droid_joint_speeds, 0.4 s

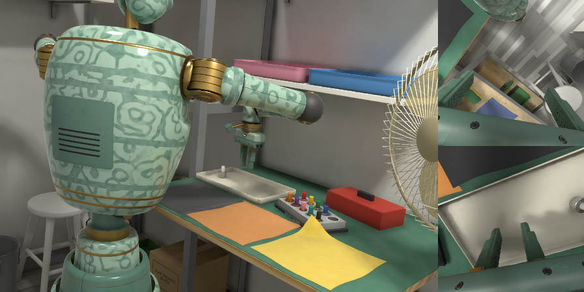R joints 80 58 -84 111 -134 99 -122, 454 -274 96, -1 1 -100, 57 82 1, 31. L joints 108 49 -91 138 132 -108 124, 341 169 233, 0 0 -100, 0 100 0, 110. Torso joints 281. Base. Camera -1096 -669 519, 93 30 -22, 33 -94 8

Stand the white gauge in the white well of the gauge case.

[0.12, -0.56, -0.05, -0.47, 0.00, 0.08, -0.10, 0.72, 0.00, 0.00, 0.00, 0.00, 0.00, 0.00, 0.00, 0.00, 0.000, 0.000, 0.000, 0.000]
